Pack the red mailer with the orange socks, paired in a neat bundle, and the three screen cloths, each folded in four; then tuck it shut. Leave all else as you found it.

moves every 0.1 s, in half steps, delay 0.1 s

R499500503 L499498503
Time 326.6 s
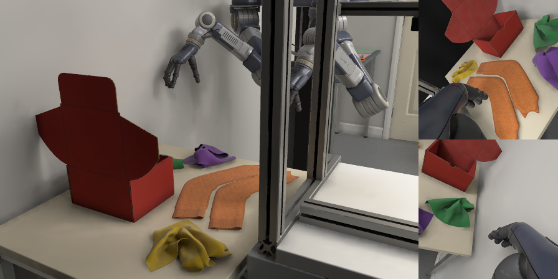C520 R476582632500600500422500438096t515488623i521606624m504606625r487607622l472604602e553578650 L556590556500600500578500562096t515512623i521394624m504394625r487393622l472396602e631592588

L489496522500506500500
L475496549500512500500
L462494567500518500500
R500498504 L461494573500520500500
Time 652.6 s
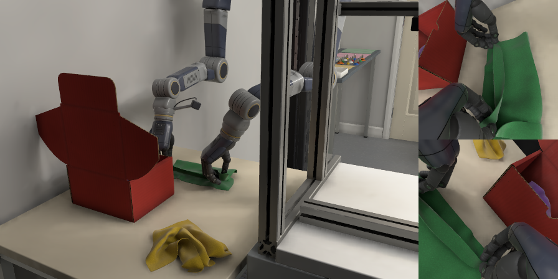C520 R465630553506597522474522406000t516542623i521556625m504556624r487553622l472555610e503571636 L506631531520598507598480500000t515457622i520444625m504443624r487446622l472444609e582567570

R503504501 L505510502493500516500
R503506501 L504510500493500516500
R500504500 L504510500493502513500
R498502497498500501500t499500500i500499500m500501501r500502500l500501500 L505506502495500507500t500501501i501500500m500499500r500498500l500498500
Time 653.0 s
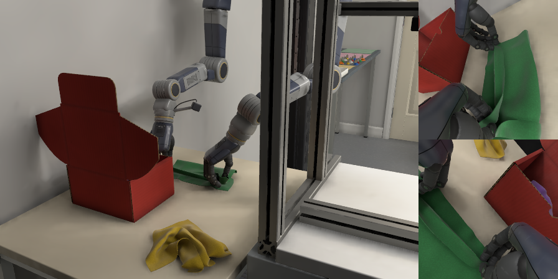C520 R465631553506597521474522406000t516542623i521556625m504556624r487553622l472555610e502571636 L506633531509600502600491500000t515457622i520444624m504443624r487446622l472444609e587569574

R499498494497500502500t499494501i500503500m500504501r500506500l500506500 L509504500t500507502i501496501m500496501r500494500l500493500
R498496492497500502500t499489502i500506501m500507501r500509500l500509500 L510504501501500502500t500513502i500492501m500493501r500491500l499490500
R498496492496500500500t499491502i500505501m500505501l501506499 L513504502t500510502i500494501m500496501l500493500
R498496492496500500500t500491501i500507501m500506500r500508500l501507500 L513504502501500502500t500511501i500488501m500492500r500491500l501492500
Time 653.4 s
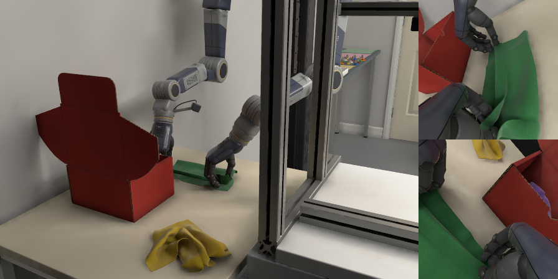C520 R464631552505598519474520405010t515535624i521560625m504561625r487560621l472562610e502571636 L507633531505600500600495500011t515466624i521441624m504438625r487439622l472436610e589570576

R498496492495500503500t500496500i500503500m500503500r500504500 L512506500t499505500i500491501m500495500r500496500l501496500
R497494490495500503500t500493500i500506500m500506500r500506500l500508500 L510506501500500500500t499511500i500485501m500489500r500492500l500492500
R498496492496500500500t500497500i500502500m500502500r500502500l500503500 L511504503500500500500t499507500i500489501m500494500r500497500l500497500
R498496492496500500500t500494500i500506500m500506500r500506500l500506500 L511506503500500500500t500512500i500484500m500489500r500492500l500493500
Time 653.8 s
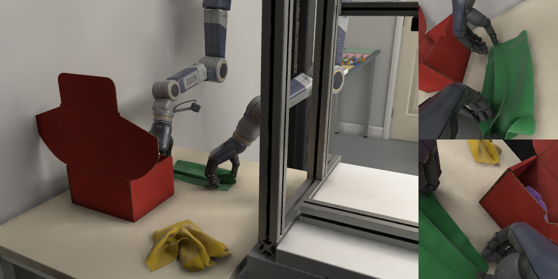C520 R464630550504599516474516405024t515528624i521566626m504566625r487567622l473569609e502571636 L508633530504600500600496500029t515475624i521432625m504430625r487431622l472429610e590570577

R498496492497500502500 L511506503500500500500t500505500m500496500r500496500l500496500
Rt500496500 L511506503t501506500i500484500m500494500r500492500l500492500
L509504504i500487500m500496500
L509504504500502500500t500505500i500488500m500493500r500493500l500493500
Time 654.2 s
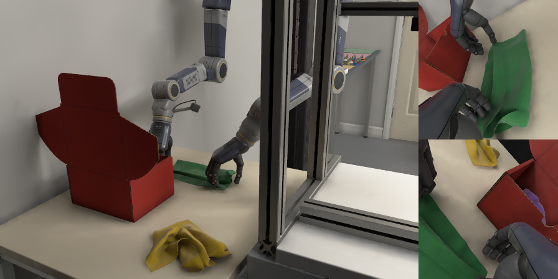C520 R463630548503599514474514405033t515523624i521571626m504571625r487571622l473573610e502571635 L510633530502600500600498501048t515483624i521418625m504422625r487424622l472422610e591570579

L511506503t500505500i500491500m500493501r500495500l500495499
L511504503t500506500i500492499m500492500r500494500l500495499
R500498500497500499500i500501500m500501500r500501500l500501500 L510502501i500495500l500496500
R500488500496496500500 L508494502502496499500i500499500
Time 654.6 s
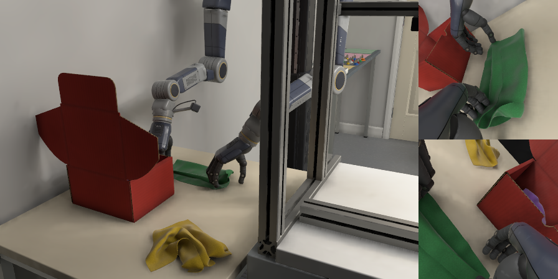C520 R463630548504599514474514404034t515522624i521571626m504571625r487572622l473574610e502571635 L512633530501600500600499500063t515489624i521407624m504414625r487417622l472415609e592571580

R500478500492492502500t500499500i500501500m500501500r500501500l500501500 L506484503500492500500i500506501m499498501
R501474502490488503500r500501500 L506478503501492502500i500509501m500502501
R502474503492488502500t500498500i500501500m500501500r500501500l500502500 L506476503501492502500m500504500
R501474502491490500500r500501500 L507476501499492503500
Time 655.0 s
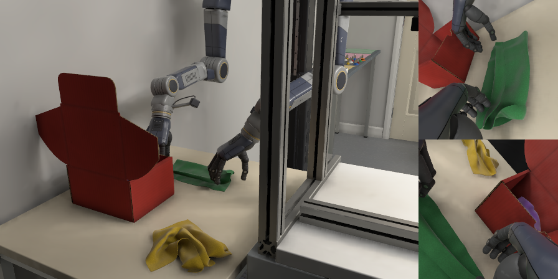C520 R463626548501600508480508402036t514522624i521572626m504572625r487573622l473575610e503571637 L513630531501600501600499505063t515491624i521413625m504413626r487415622l472413610e594571582

R502476499491488500500 L507478501499492503500t500498500i500503500m500504500r500501500l500502500
R508482507494480501500 L513480502500488500500t500496500m500501500
R515488514496474500500i500501500m500501500r500501500 L516480505500484500500t500497500i500503500m500503500r500503500l500502500
R519490517497472499500 L519482505500482500500t500497500m500501500l500502500
